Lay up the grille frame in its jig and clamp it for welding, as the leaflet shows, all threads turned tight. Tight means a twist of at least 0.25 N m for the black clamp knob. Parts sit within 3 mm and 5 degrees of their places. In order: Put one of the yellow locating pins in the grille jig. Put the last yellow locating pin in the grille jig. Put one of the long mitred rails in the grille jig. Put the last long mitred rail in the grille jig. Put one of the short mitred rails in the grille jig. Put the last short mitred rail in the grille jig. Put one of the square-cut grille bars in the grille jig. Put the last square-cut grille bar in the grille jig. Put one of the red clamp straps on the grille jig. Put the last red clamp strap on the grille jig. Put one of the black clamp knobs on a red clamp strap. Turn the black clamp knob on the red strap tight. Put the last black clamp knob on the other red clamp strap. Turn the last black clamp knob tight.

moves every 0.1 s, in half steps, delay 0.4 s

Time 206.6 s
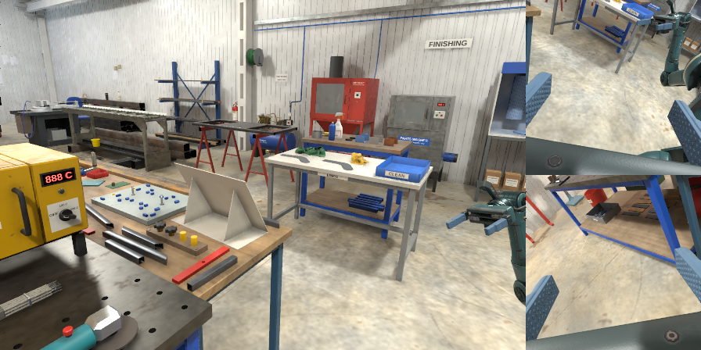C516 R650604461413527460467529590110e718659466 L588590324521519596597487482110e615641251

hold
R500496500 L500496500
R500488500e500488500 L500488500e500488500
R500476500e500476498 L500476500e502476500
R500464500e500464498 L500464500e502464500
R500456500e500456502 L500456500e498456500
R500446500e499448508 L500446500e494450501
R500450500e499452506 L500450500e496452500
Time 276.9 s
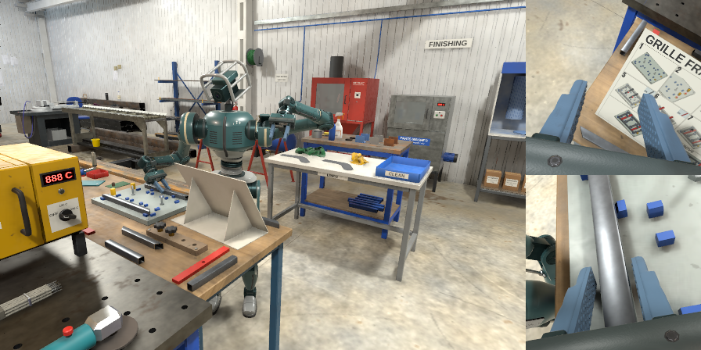C516 R371647659565561455443500418035e371622748 L514563581480562424403499524049e582550668

R502402412498524496500 L442600530508450501500e386454383
R502406406496528498503 L440600530510450503497e368474383
R503412400496530498500 L440600532508450503500e361502390
R503416396494530495500 L440600534508450505500e362528404
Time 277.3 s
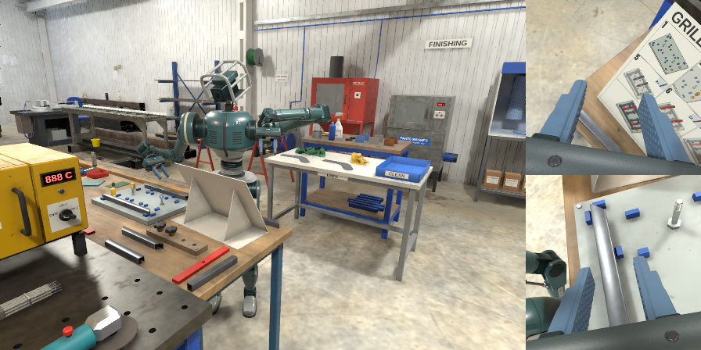C516 R372625653562561451439499421038e361620744 L504581586504566425400500495049e572540654

R502418394494530495500 L440600534508450505500
R500418393494530497504 L438600535508450505500
R499418395494532497500 L440598536507452507500
R499420397494532497500 L444590532505456507500
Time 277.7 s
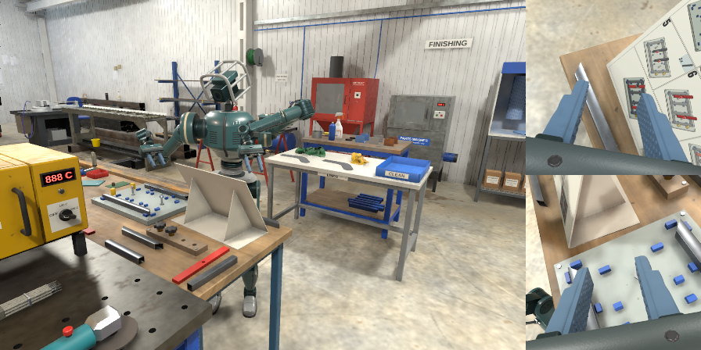C516 R372605633552560439424500434041e341615727 L492603593530570435409500459046e545534629

R501424401494528497500 L457568525504466504500
R498430409496526498504 L472546517502478504500
R496430409496528498500e509310451 L485526508502488504500
R498426405494528499500e533328441 L494512503
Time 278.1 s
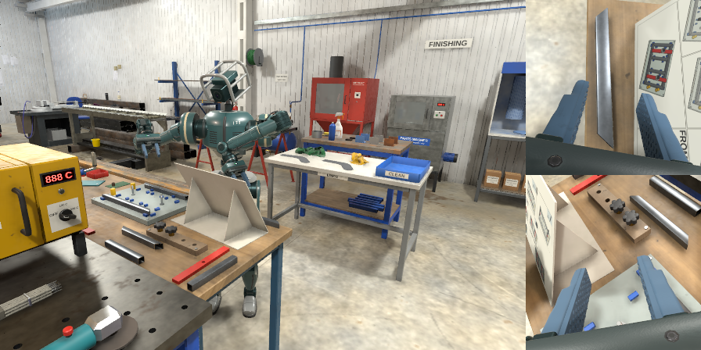C516 R372588610539557428412500453045e323595707 L479624600548574453430500429046e519548615

R501434416496524500500e543368442 L498502500500500500500
R501450436496518500500e537416454
R498470462496512500500 L500498500
hold
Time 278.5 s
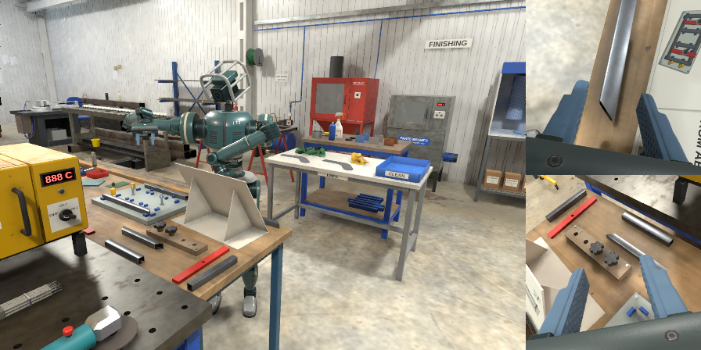C516 R372573590523555420404500472049e318555695 L472636604554576465445500417046e509559612

hold
R498500500
hold
L515504490
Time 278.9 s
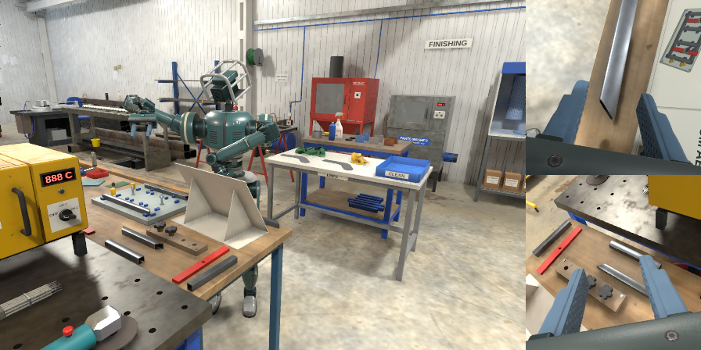C516 R373562576512553416401500486049e326534685 L472636604554576465445500416046e508559612

R500500500 L535510474498500498500
L559520456497502494500
L579528440495502491500
L587538437493502491500e550508503
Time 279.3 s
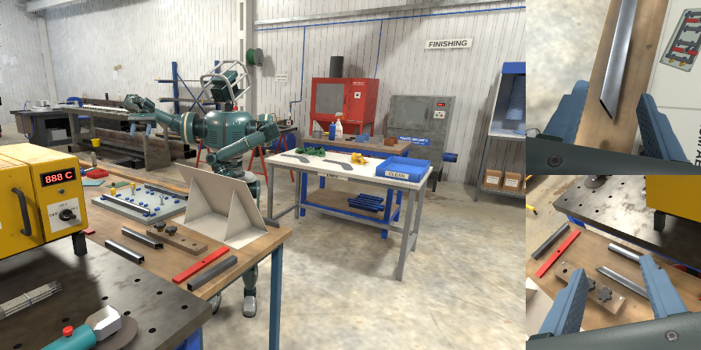C516 R373562575512553416401500486049e326534685 L471636604554576465445500417046e508559612

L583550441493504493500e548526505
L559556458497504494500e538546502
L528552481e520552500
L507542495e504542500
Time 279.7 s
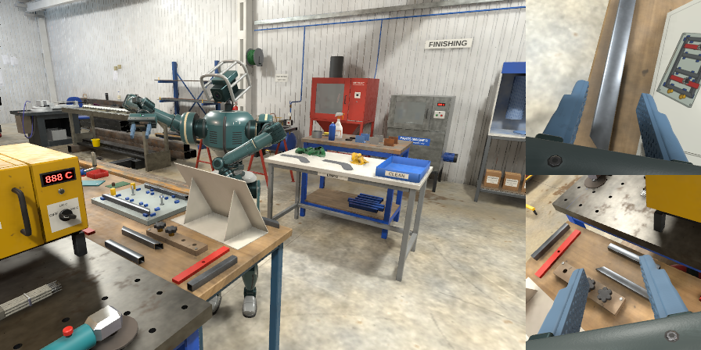C516 R373562575512553416401500486049e326534685 L483640595557573462444500417046e516559613

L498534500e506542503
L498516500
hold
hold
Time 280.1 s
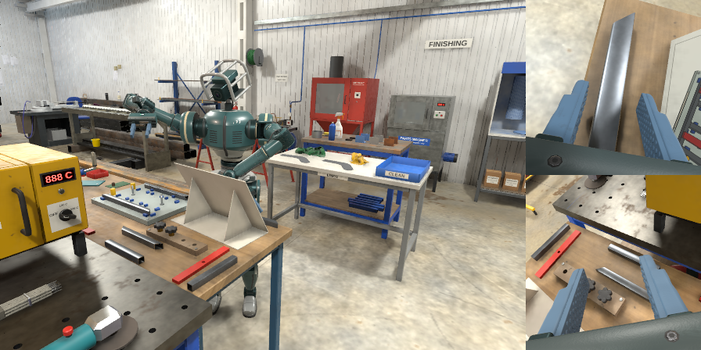C516 R373561575512553416401499486049e326533685 L496651586559570459443501418046e524567613

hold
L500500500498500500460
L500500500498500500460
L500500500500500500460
